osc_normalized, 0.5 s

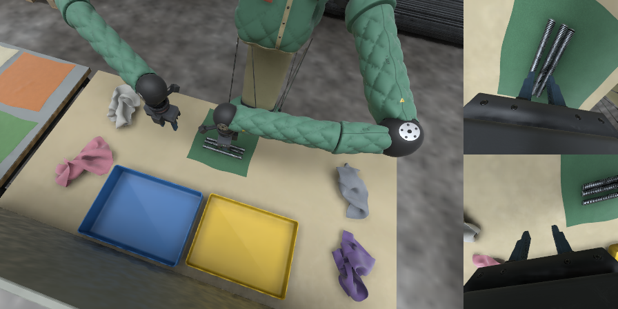R 648 -260 126, -1 0 -100, 1 100 0, 44. L 621 -33 59, -1 0 -100, -99 -15 1, 26. Base. Camera 988 84 847, -39 -9 -92, -31 95 4

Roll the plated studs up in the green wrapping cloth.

[0.078, 0.115, -0.119, 0.001, 0.005, 0.000, 0.26, 0.092, 0.112, -0.018, -0.009, -0.002, 0.412, 0.48, 0.000, 0.000, 0.000]
